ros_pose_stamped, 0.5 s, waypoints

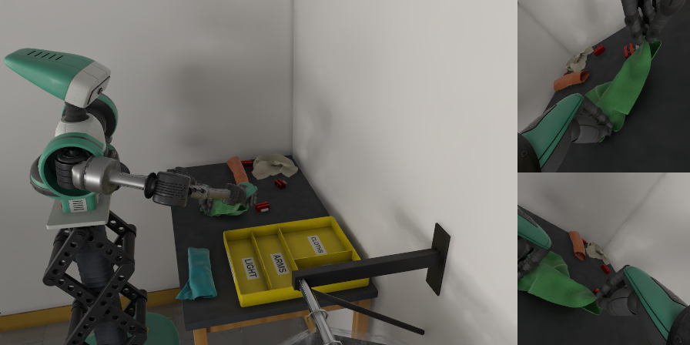R 551 42 84, 19 35 -92, 45 80 40, 0, tips 15 42 125, 22 54 126, 4 52 126, -13 47 122, -27 49 109. L 410 136 17, 3 4 -100, -80 -60 -5, 0, tips 15 -41 126, 23 -47 125, 4 -50 127, -12 -47 122, -27 -49 109. Base. Camera 319 -1562 1069, 16 87 -47, 98 -19 -3
right_pose: {position: {x: 0.5515, y: 0.0423, z: 0.0843}, orientation: {x: 0.249, y: 0.947, z: 0.199, w: 0.046}}
right_gripper: {position: 0.0000}
right_thumb: {thumb_x: 0.0148, thumb_y: 0.0418, thumb_z: 0.1251}
right_index: {index_x: 0.0216, index_y: 0.0537, index_z: 0.1262}
right_middle: {middle_x: 0.0040, middle_y: 0.0525, middle_z: 0.1258}
right_ring: {ring_x: -0.0127, ring_y: 0.0470, ring_z: 0.1220}
right_little: {little_x: -0.0272, little_y: 0.0491, little_z: 0.1095}
left_pose: {position: {x: 0.4105, y: 0.1361, z: 0.0167}, orientation: {x: -0.894, y: 0.447, z: -0.004, w: 0.024}}
left_gripper: {position: 0.0000}
left_thumb: {thumb_x: 0.0153, thumb_y: -0.0408, thumb_z: 0.1256}
left_index: {index_x: 0.0228, index_y: -0.0472, index_z: 0.1246}
left_middle: {middle_x: 0.0037, middle_y: -0.0500, middle_z: 0.1268}
left_ring: {ring_x: -0.0123, ring_y: -0.0468, ring_z: 0.1216}
left_little: {little_x: -0.0275, little_y: -0.0493, little_z: 0.1093}
base: {forward: 0.0000, left: 0.0000, turn_left: 0.000}

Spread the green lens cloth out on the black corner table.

right_pose: {position: {x: 0.5518, y: 0.0423, z: 0.0843}, orientation: {x: 0.249, y: 0.947, z: 0.198, w: 0.046}}
right_thumb: {thumb_x: 0.0172, thumb_y: 0.0622, thumb_z: 0.1171}
right_index: {index_x: 0.0202, index_y: 0.0415, index_z: 0.1215}
right_middle: {middle_x: 0.0045, middle_y: 0.0460, middle_z: 0.1226}
right_ring: {ring_x: -0.0127, ring_y: 0.0478, ring_z: 0.1219}
right_little: {little_x: -0.0271, little_y: 0.0491, little_z: 0.1095}
left_pose: {position: {x: 0.4092, y: 0.1371, z: 0.0350}, orientation: {x: -0.881, y: 0.472, z: -0.014, w: 0.032}}
left_thumb: {thumb_x: 0.0173, thumb_y: -0.0631, thumb_z: 0.1170}
left_index: {index_x: 0.0201, index_y: -0.0378, index_z: 0.1201}
left_middle: {middle_x: 0.0046, middle_y: -0.0411, middle_z: 0.1220}
left_ring: {ring_x: -0.0123, ring_y: -0.0467, ring_z: 0.1216}
left_little: {little_x: -0.0275, little_y: -0.0498, little_z: 0.1092}
